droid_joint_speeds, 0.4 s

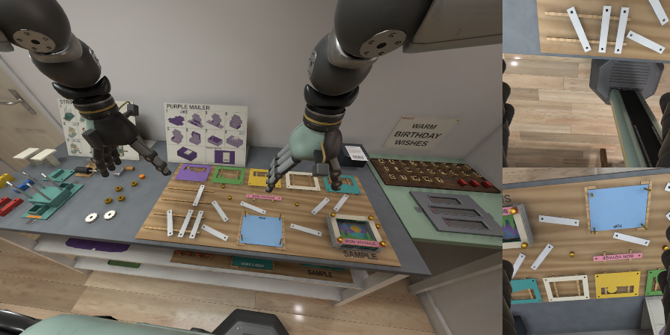R joints 144 24 -108 117 -71 46 93, 406 -76 317, 0 0 -100, 0 100 0, 126, tips 0 -75 145, 23 74 147, 0 74 147, -23 74 147. L joints -10 135 28 121 -74 44 -127, 413 334 310, 0 0 -100, 0 -100 0, 126, tips 0 76 145, 23 -74 147, 0 -74 147, -23 -74 147. Torso joints 671. Base. Camera 139 10 603, 72 8 -69, 11 -99 0

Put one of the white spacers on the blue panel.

[0.01, 0.01, 0.01, 0.02, 0.00, 0.00, 0.01, 0.00, 0.000, 0.000, 0.000, 0.000, 0.000, 0.000, 0.000, 0.000, 0.000, 0.000, 0.000, 0.000, 0.02, -0.01, 0.00, 0.02, -0.01, 0.00, 0.01, 0.00, 0.000, 0.000, 0.000, 0.000, 0.000, 0.000, 0.000, 0.000, 0.000, 0.000, 0.000, 0.000, 0.000, 0.090, -0.002, 0.046]
